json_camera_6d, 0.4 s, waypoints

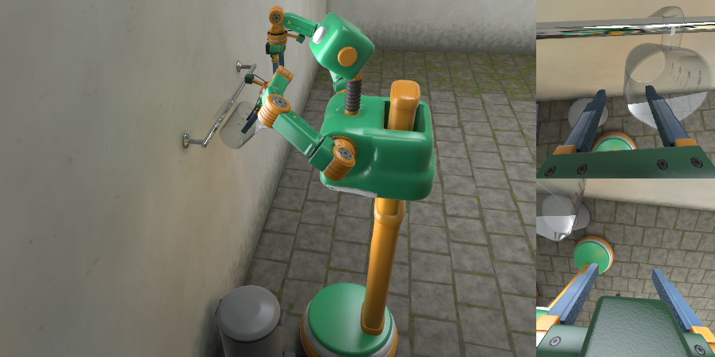R 41 -364 1559, 5 79 61, 23 -60 77, 80. L -70 -186 1455, -50 55 67, 22 -67 71, 58. Camera 1770, -6 -79 -61
{"right": {"position": [0.041, -0.364, 1.559], "rotation": [-0.972, -0.097, 0.215, 0.230, -0.601, 0.765], "gripper": 0.080}, "left": {"position": [-0.070, -0.186, 1.455], "rotation": [-0.837, -0.504, -0.213, 0.219, -0.666, 0.713], "gripper": 0.058}}

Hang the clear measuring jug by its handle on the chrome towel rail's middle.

{"right": {"position": [0.041, -0.364, 1.559], "rotation": [-0.972, -0.096, 0.215, 0.229, -0.601, 0.765], "gripper": 0.080}, "left": {"position": [-0.024, -0.232, 1.400], "rotation": [-0.841, -0.499, -0.206, 0.219, -0.664, 0.714], "gripper": 0.080}}
